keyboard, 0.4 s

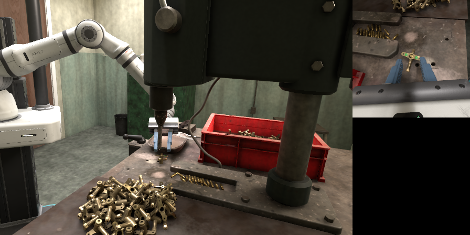R -34 322 786, 0 62 -78, -100 6 4, 36. Camera 364, 1 26 97, 100 -5 0

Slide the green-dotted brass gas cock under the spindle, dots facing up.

> d1 f7 s8 i1 e2 j2 x10
